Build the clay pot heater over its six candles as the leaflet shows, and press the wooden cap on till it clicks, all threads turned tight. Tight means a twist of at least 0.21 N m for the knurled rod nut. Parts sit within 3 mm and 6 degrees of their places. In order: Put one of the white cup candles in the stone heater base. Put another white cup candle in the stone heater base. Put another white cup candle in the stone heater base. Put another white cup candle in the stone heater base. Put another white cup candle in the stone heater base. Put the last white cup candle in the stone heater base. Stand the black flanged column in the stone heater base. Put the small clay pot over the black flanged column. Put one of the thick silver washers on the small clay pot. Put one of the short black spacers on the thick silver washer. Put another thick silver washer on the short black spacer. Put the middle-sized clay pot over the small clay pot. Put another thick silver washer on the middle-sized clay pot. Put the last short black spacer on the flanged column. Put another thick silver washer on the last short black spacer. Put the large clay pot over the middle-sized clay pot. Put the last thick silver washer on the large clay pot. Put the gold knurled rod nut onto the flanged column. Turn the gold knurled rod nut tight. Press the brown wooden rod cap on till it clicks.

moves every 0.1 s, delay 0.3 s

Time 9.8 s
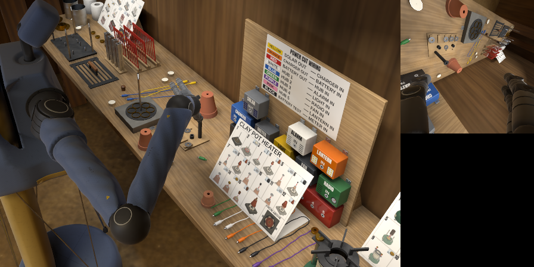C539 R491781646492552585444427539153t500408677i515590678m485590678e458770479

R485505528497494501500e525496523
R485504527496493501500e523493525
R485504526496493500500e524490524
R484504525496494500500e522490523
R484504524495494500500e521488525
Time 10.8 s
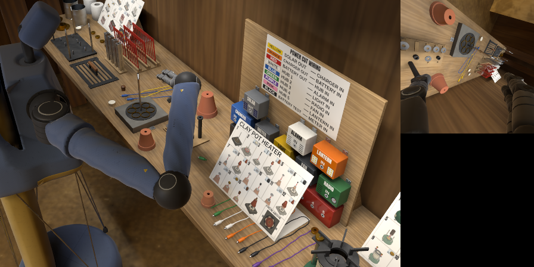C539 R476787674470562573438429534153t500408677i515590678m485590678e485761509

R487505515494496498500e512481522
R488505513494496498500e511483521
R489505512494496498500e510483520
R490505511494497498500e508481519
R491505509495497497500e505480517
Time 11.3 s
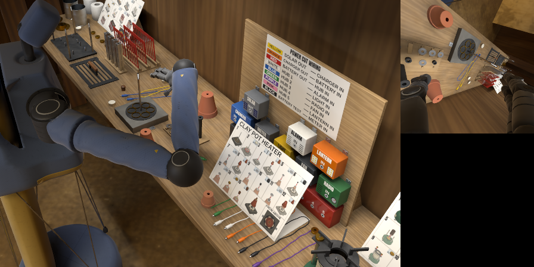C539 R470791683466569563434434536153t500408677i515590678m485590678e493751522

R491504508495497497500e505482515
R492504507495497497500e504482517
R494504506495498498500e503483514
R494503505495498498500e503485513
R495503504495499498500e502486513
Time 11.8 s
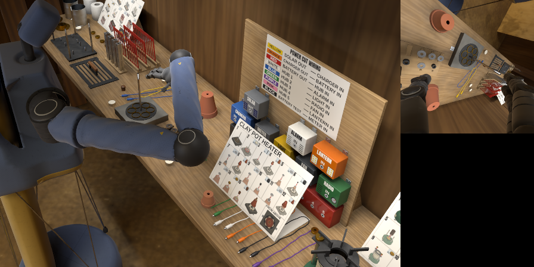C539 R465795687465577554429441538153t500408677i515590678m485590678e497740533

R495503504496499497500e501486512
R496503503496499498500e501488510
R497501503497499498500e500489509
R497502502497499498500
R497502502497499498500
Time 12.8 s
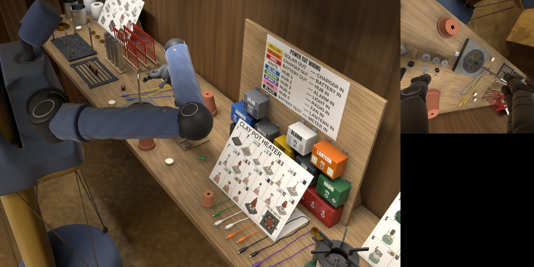C539 R463799690468585542424451542153t500408677i515590678m485590678e498727545

R500499501t500501500i500499500m500499500
R505498504499500498500t500509500i500491500m500491500
R512498509497500497500t500512500i500488500m500488500
R522498516496501496500t500511499i500489499m500489499e502486522
R530497521495501495500t500508499i500490499m500490499
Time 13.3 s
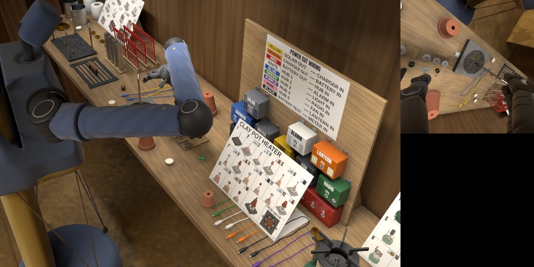C539 R463799690468585541423451542153t500409677i515589678m485589678e499726547

R538497525494500494500t500507500i500489500m500489500
R543497527494500493500t500506500i500488500m500488500
R545498528494501493500t500506500i500488500m500488500e501481542
R545498527494501494500t500507500i500488500m500488500e499481542
R545500526495501494500t500508500i500488500m500488500e499485542
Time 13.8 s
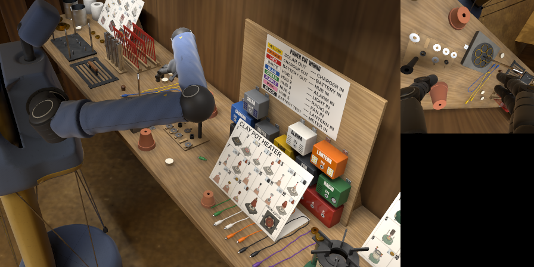C539 R480798700475591534420461545122t500425677i515570678m485570678e500718564

R546502525495501493500t500508500i500488500m500488500
R548505523495501493500t500509500i500488498m500488498
R547508523495500494500t500509500i500488492m500488492
R547513521495497494500t500510500i500488487m500488487e497497545
R546518520495494493500t500510500i500488485m500488485e496499547
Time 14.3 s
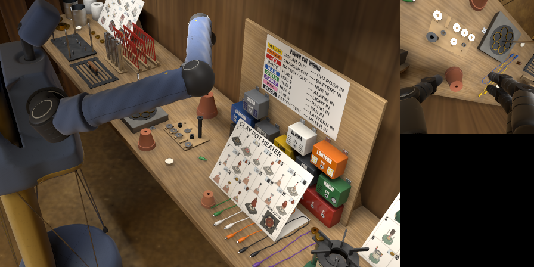C539 R505799714484596525417473549093t500437677i515552678m485552678e500710587

R543523516496491493500t500510498i500496493m500496493e497504544
R541529512496489493500t500512490i500496495m500496495e498509541
R538536508496489493500t500512486e499514537
R533541505497491493500t500512485e502520531
R527545502497495494500t500509496i500498498m500498498e504524522
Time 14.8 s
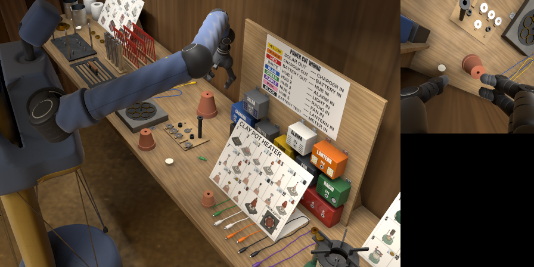C539 R531809723490598515410485541061t500452676i515535662m485535662e498710611

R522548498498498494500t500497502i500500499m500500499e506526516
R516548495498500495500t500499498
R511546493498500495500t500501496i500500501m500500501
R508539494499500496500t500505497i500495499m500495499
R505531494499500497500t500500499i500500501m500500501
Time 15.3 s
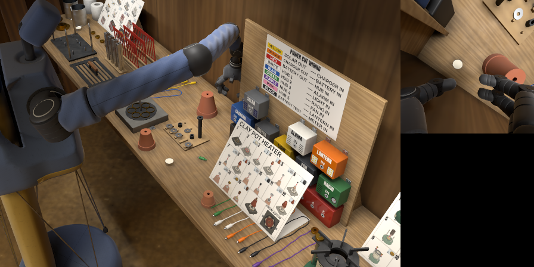C539 R547833724498600509405495531046t500464664i515532659m485532659e500721622

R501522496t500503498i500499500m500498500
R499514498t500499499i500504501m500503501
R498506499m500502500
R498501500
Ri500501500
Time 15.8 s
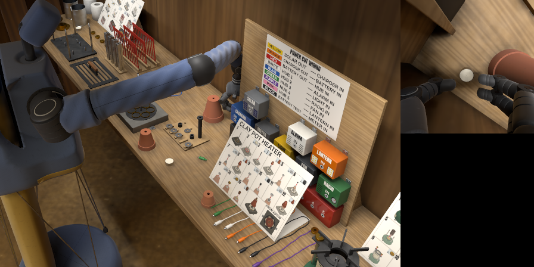C539 R551850721501600507405499531041t500467659i515530660m485531660e502730622

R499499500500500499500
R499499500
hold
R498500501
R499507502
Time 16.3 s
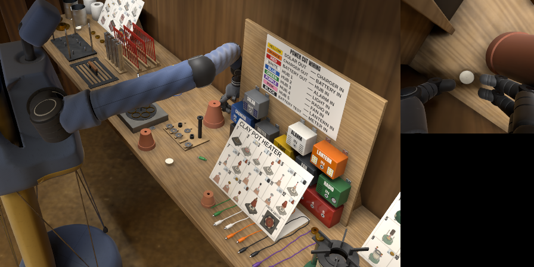C539 R551851721503600507405500532044t500466659i515533660m485533660e502730622

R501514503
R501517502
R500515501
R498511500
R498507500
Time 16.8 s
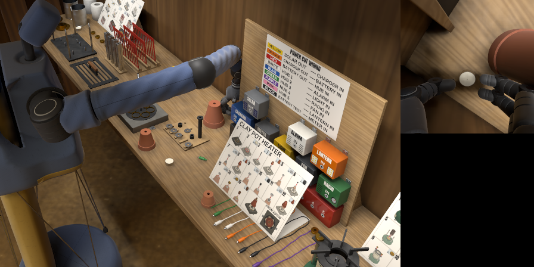C539 R552857722502600506405500532044t500466659i515533660m485533660e503734624

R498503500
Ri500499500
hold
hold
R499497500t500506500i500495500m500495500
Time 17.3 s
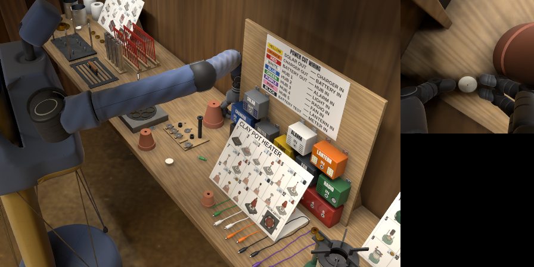C539 R551861722502600506405500532044t500466659i515532660m485533660e503736624

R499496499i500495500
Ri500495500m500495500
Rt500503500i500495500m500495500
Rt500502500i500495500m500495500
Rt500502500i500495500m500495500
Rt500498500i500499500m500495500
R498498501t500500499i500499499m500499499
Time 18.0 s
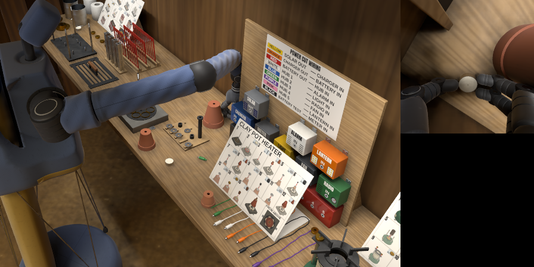C539 R552860721502600507405500532032t500472659i515526660m485526660e503736623

R498496501t500504497i500497498m500498498e499500505
R499494500t500506497i500496498e499499505
R499491500t500504499i500497499e499499504
R498489500m500498499e499498502
R497482502e498494503
R495475502t500505498i500495498m500496499e497489503
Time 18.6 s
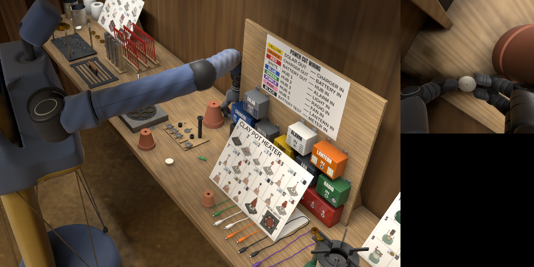C539 R552859721503600507405500532028t500473658i515524660m485523659e503734623

R490466501500496500500
R485459498499492500500
R478456491499489500500
R471457485500487501500t500506498i500494498m500495499
R467462478500485501500t500507498e495471471
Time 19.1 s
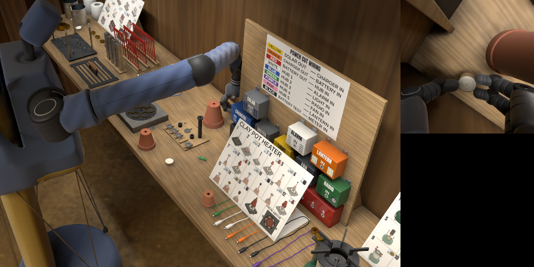C539 R549846722503600507404501528028t500473658i515524660m485523660e501724621

R465469473499483501500t500506498e493470469
R465475467499482501500t500507497m500495498
R466479463499482501500i500493497m500494497
R468485458499482501500
R470489455499482501500
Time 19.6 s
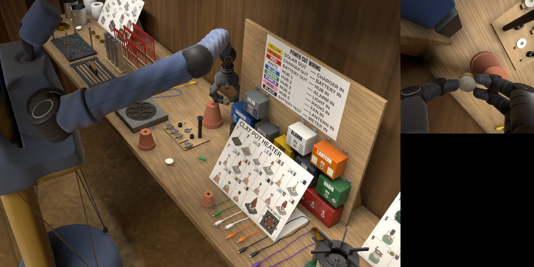C539 R533826711501600507400501501028t500473659i515523660m485523660e498707603

R473494453499482501500e495491455
R476498452499482501500e494493456
R479504450499482502500e495498455
R484508450499483502500e495502456
R490514452499485501500e496506460
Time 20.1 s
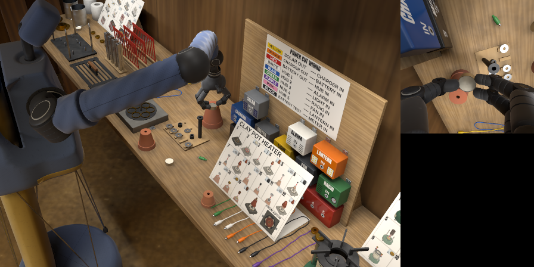C539 R517821687499600507405502468028t500473659i515523660m485523660e494700578

R494518456499486501500
R497519464499489501500e502517470
R500517475499493500500e506526475
R501513484e506524483
R501508491499499500500t500506497i500494498m500495498
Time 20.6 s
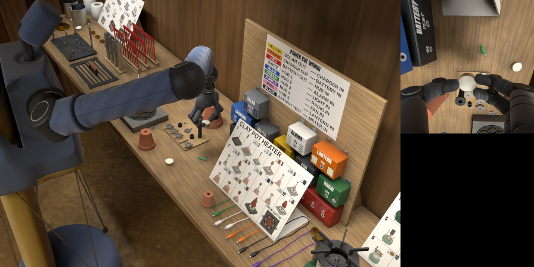C539 R511828662496600506418500442028t500473659i515523660m485523660e493703556

R500502496t500505497i500495498m500496498
hold
hold
hold
hold
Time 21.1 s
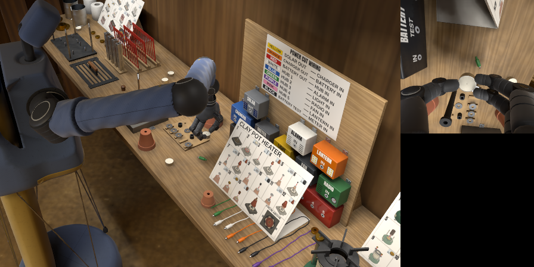C539 R512833655496600505421500438028t500473659i515523660m485523660e494709551

hold
R498497501
R498494501e501497499
R499488501e501492498
R499482501e501486498
R498478500e500483498
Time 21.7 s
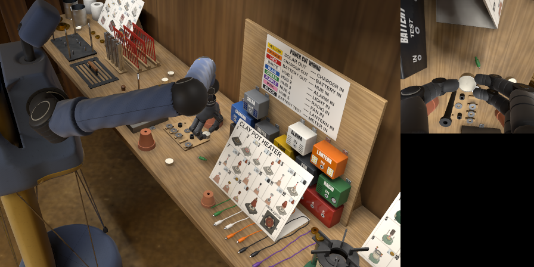C539 R512832655496600505421500438028t500473659i515523660m485523660e494708551

R498474500e499481498
R499477501e500483498
R499480501e501484499
R499480501e501483499
R499479501e501483499
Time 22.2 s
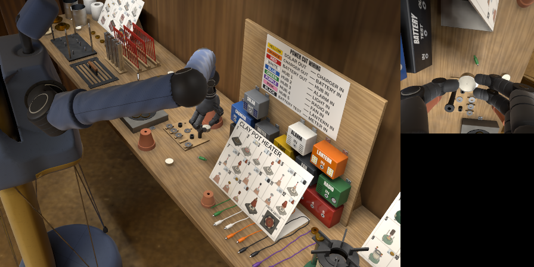C539 R512821655496600505421500438028t500473659i515523660m485523660e493698551

R498481501e501484499
R498481501e501484499
R498479501e501483498
R498479500e501482498
R498478500e501482499
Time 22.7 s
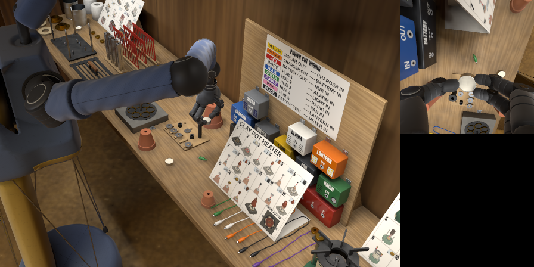C539 R512811655496600505421500438028t500473659i515523660m485523660e493688551

R499477501e501482499
R499477501e500481499
R498480501e501483499
R498480501e501483499
R499480501e501483499
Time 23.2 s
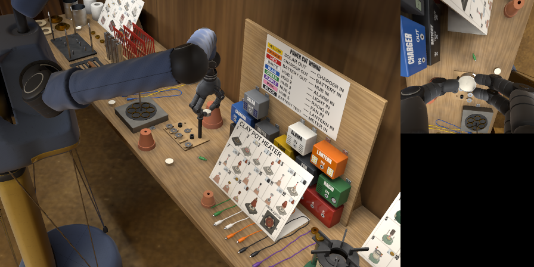C539 R512800655496600505421500438028t500473659i515523660m485523660e493677551

R499480500e501483498
R498478500e501482498
R498478501e501481499
R498480501e501482499
R498484501e502485500
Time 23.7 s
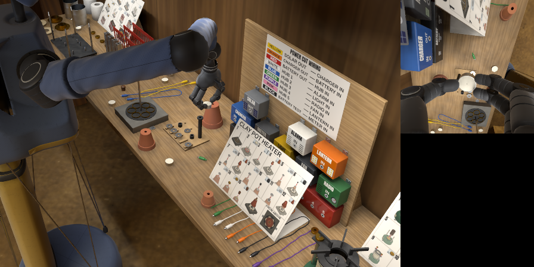C539 R512790655496600505421500438028t500473659i515523660m485523660e493667551

R499489501e502490499
hold
R498498500
hold
hold
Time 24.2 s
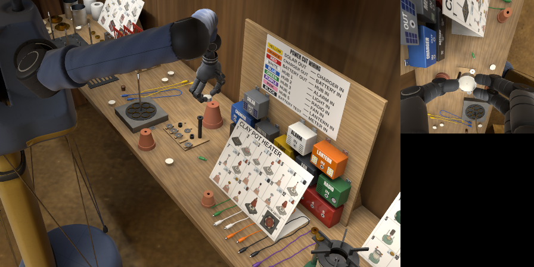C539 R512783655496600505421500438028t500473659i515523660m485523660e494659552

hold
hold
B499503500
B498509501
B497515502
B495520503
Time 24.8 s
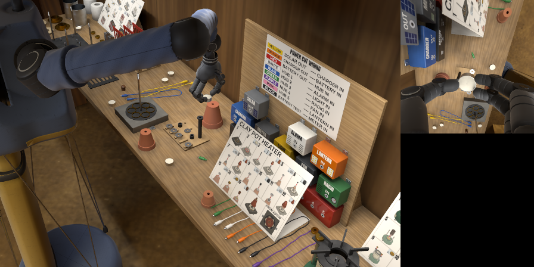C539 R512783655496600505421500438028t500473659i515523660m485523660e494659552

B494526504
B493531505
B491537506
B490542506
B489546507
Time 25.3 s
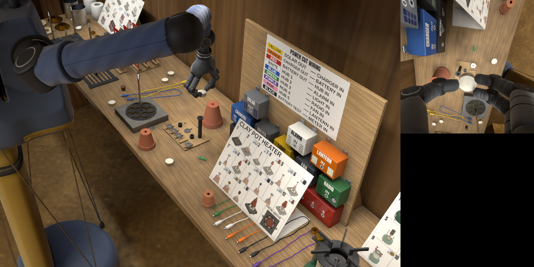C539 R504783668496600505422500437028t500473659i515523660m485523660e487659564

B488551508
B487555508
B486559509
B485563510
B484565510
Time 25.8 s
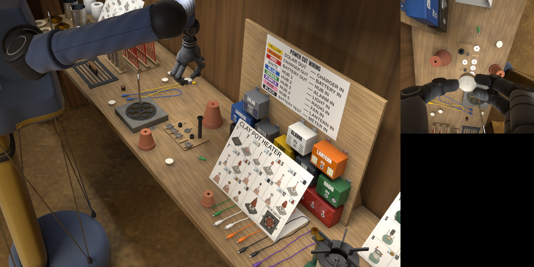C539 R487783693496600505424500435028t500473659i515523660m485523660e473659589

B484568510
B484569510
B483570510
B482572511
B482573511
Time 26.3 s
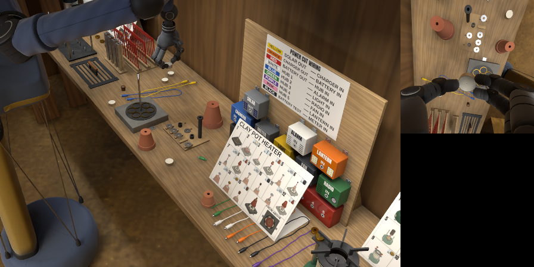C539 R463783728496600505426500433028t500473659i515523660m485523660e452659623

R498498501 B483572511
B483572511
B483572511
B483570510
B483568510
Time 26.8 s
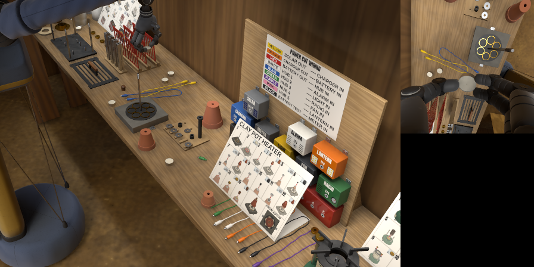C539 R434783765495600504429500430028t500473659i515523660m485523660e428659660

B484567510
B485564510
B486560509
B486557509
B487553508
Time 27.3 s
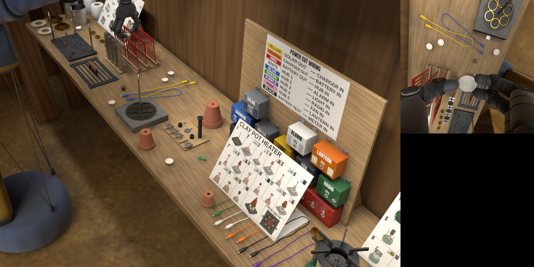C539 R406783798495600504432500427028t500473659i515523660m485523660e404659693

B489548507
B490543506
B491539506
B492535505
B493529504
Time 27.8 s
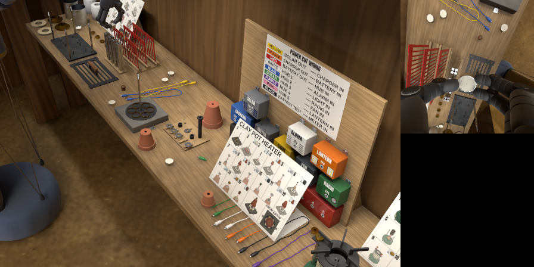C539 R384783823495600504434500425028t500473659i515523660m485523660e385659717

B494523504
B496517503
B498511501
B499506501
hold
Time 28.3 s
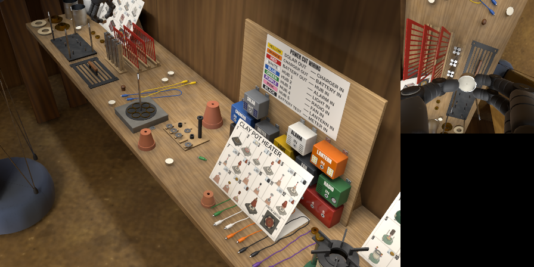C539 R372783836495600504435500424028t500473659i515523660m485523660e375659730

hold
hold
hold
R503498495500499500500
R510500488500498500500
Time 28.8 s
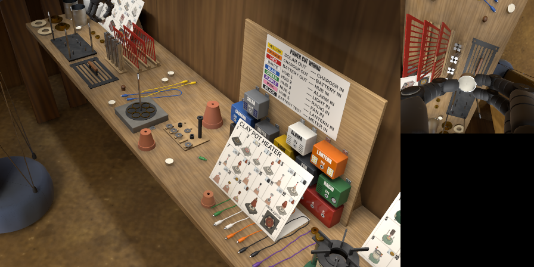C539 R372783837495600504435500424028t500473659i515523660m485523660e374659731

R518502478500497500500
R524505472500496500500
R529509467500494500500t500505498e499509473
R533512464500493499500e501518470
R535515463500493499500t500506498i500494498m500495498e504529469
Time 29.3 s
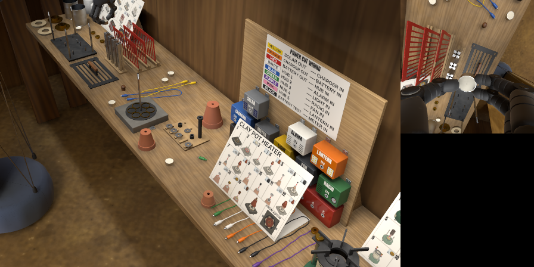C539 R379785828494600504438500421028t500473659i515523660m485523660e374662723

R534518463499492500500t500507497i500494497e503526472
R535519464500492500500i500493497m500494497e500518478
R534519465500493499500
R534519465499493499500
R533520465499492499500e502526481
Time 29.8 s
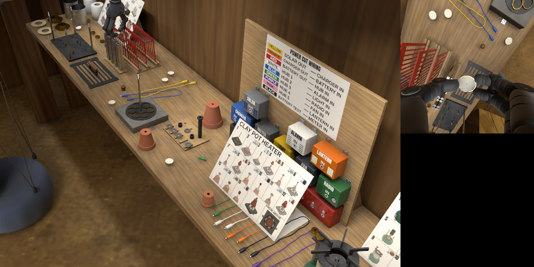C539 R399794808493600504450500413028t500473659i515523660m485522660e374672707

R533521465500492499500
R533522464500493499500
R533522464500493499500
R531522464500492499500e501525488
R529522463499492499500e501525489
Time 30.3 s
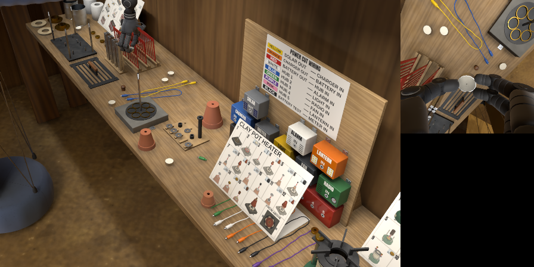C539 R418806789493600503463500407028t500473659i515523660m485522660e374682697

R529523461499493499500e500518491
R528522461500494498500e500515493
R526523460500494499500e499524488
R523523458500493499500
R521523456500494499500
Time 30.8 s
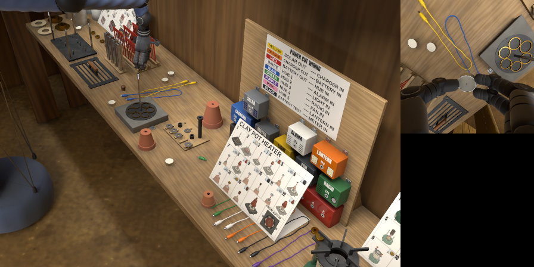C539 R435819768493600502476500403028t500473659i515523660m485522660e374692691

R517523455500495499500e497523487
R512523455500496499500e496524486
R506522454
R502519456
R497515463i500495497m500496498e492519483
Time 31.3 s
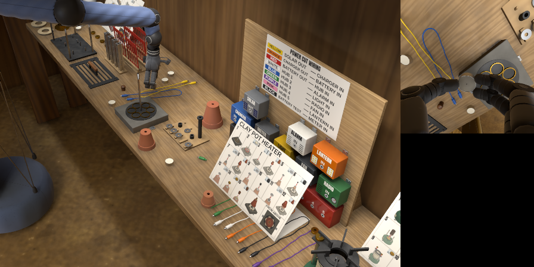C539 R446833745492600501487500401028t500473659i515523660m485522660e372703683

R494512471t500506498i500495498m500497499e492518484
R495507481
R496503488
R497500496t500505497
hold
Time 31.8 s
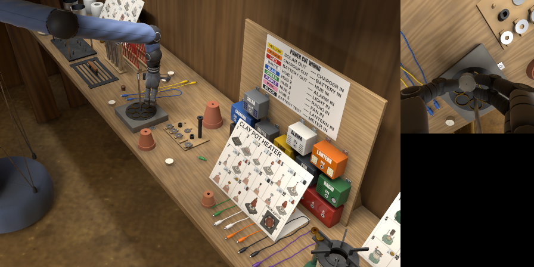C539 R446841726493600501487500401028t500473659i515523660m485523660e367710673

hold
hold
R493501500
R489504500
R492506500
R496506500
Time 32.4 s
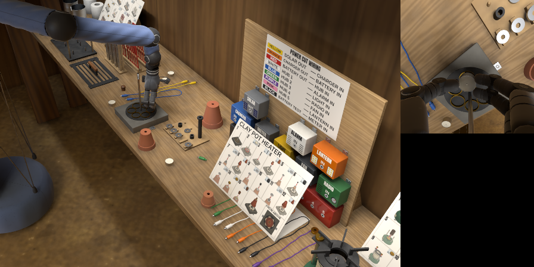C539 R445842725493600501487500401028t500473659i515523660m485523660e366710671

R498507500
R498507500
R498505500
R497503500
R497502501
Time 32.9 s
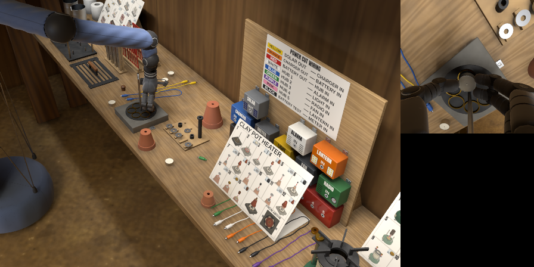C539 R443847725493600501487500401028t500473659i515523660m485523660e366712671

R497501501
R498501500
R498501500t500506497
R498501500t500507497m500496498
Ri500493497m500495498
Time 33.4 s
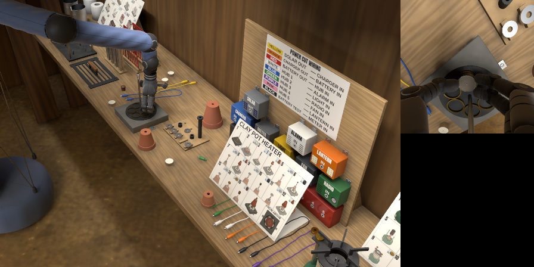C539 R442849725493600501487500401028t500473659i515523660m485523660e366713671

hold
hold
R498500500499500500500t500504499i500496499m500497499
Rt500501500i500499500m500499500
Rt500498500i500502500m500502500
Rt500497500i500503500m500503500
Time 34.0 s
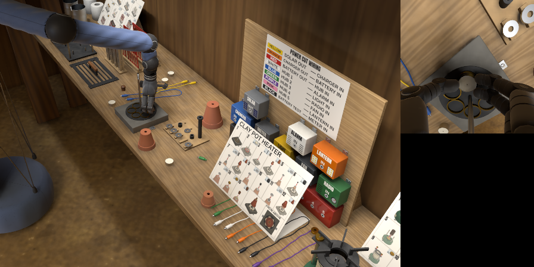C539 R442849725493600501487500401028t500473658i515523661m485523660e366713672

Rt500495501i500505500m500505500
Rt500492502i500508500m500508500
Rt500495500
hold
R498496500
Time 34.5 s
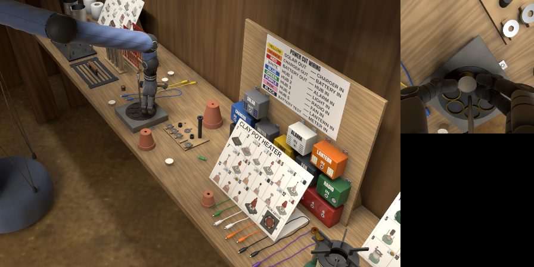C539 R442850725493600501487500401038t500468659i515528661m485528661e366713672

R498493500
R499488500i500500499
R499483500
R502482507500501500500
R509487518500504500500
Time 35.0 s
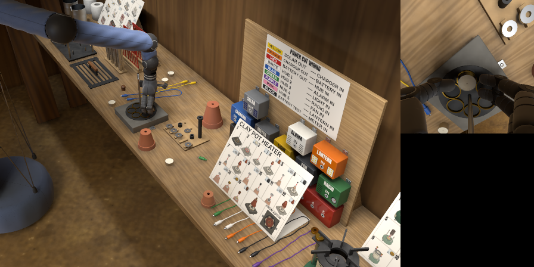C539 R442848725493600501487500401045t500465658i515533661m485533661e366712671

R517490532500509500500
R520493542500513500500e522499541
R518495548500515500500
R515496552500517500500
R511499551500518499500
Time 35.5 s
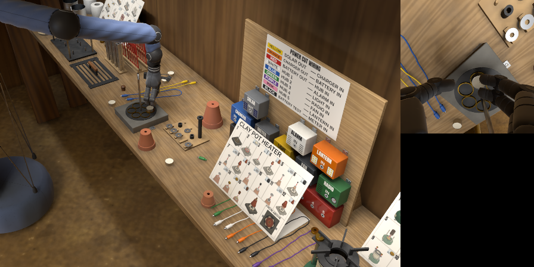C539 R449842737493600502475500403045t500465658i515532660m485533661e371710681

R509499552500518499500
R507501551500518499500
R506502552500518499500
R506502552500518499500
R505503552500518499500
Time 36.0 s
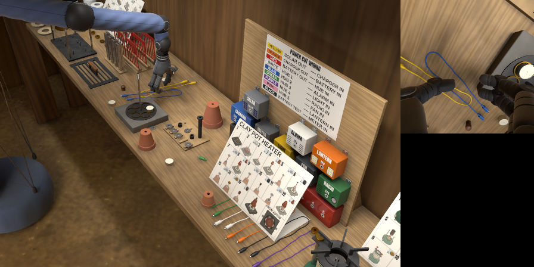C539 R456842764494600503445499417045t500465658i515532660m485533661e379714702

R505503553500518499500e510511547
R505503552501517500500
R505503552501517499500
R505504552500517499500
R505506552500515499500
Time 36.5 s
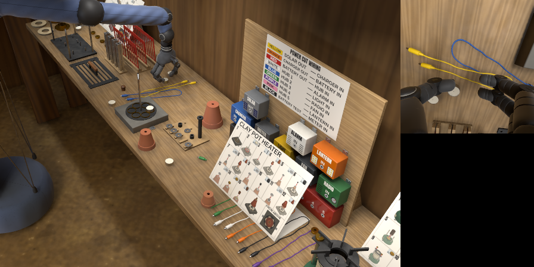C539 R460845793495600505420499440045t500465658i515532660m485533661e384719724

R504506549500513499500
R503506543500511499500
R503504535500509499500
R501503525501506499500
R500502517501504499500
